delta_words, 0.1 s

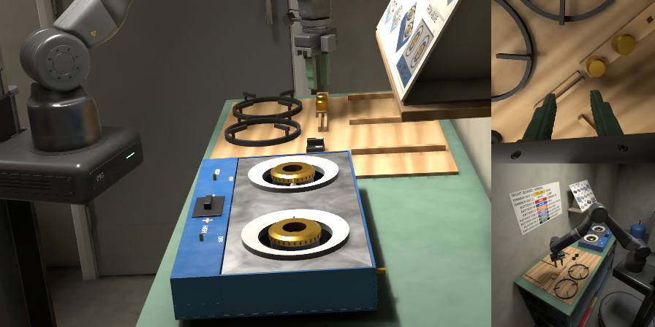R 133 491 1892, 0 100 -1, 67 1 75, 38. Base. Camera 1416, -3 34 94, 100 8 0

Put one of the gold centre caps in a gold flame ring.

R right 6 down 18 away 34 ccw 3 B500500500
